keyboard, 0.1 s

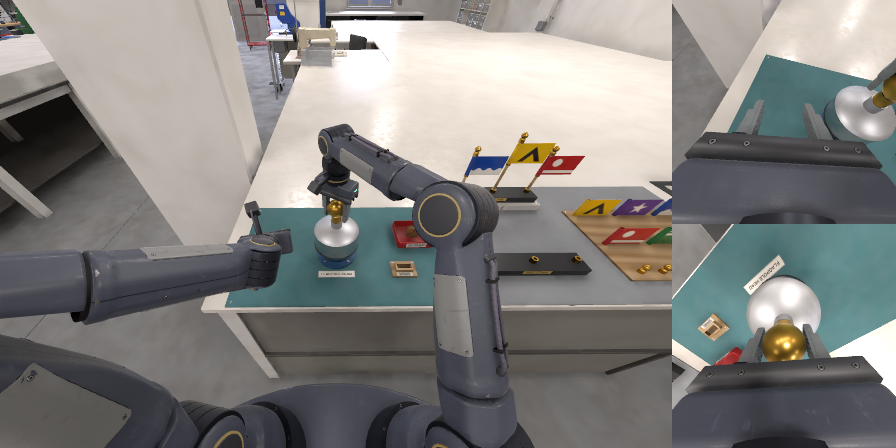R 0 475 516, -1 100 0, -86 -1 52, 53. L -172 463 421, -18 57 80, 98 0 21, 56. Base. Head 0 45. Camera 665, 0 71 71, 100 0 0

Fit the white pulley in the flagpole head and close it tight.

R> s1 e12 x10
